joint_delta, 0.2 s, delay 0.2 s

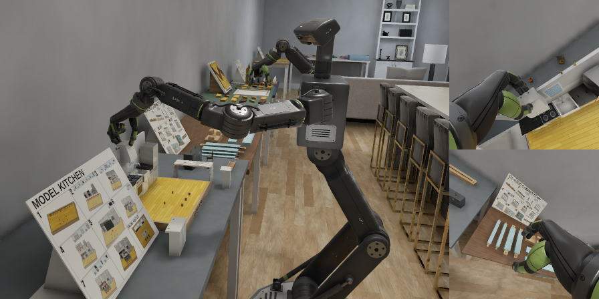R joints 114 106 -71 116 90 -95 18, 301 -498 318, 1 -1 -100, 98 -17 1, 67, tips 15 5 125, 24 88 126, 6 88 125, -10 40 66, -22 39 59. L joints 83 41 -62 60 65 -70 13, 675 344 205, 1 -1 -100, -100 2 -1, 27, tips 16 -26 124, 24 -68 125, 6 -68 125, -10 -43 56, -22 -42 51. Torso joints 450. Base. Camera 131 1687 598, 14 -95 -28, -99 -16 4

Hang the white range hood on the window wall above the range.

R500500500500500500500501t500500500r500500500l500500500 L496501500503499503502485t502479494i499510497m499510497r500501500l500500500 B500500500
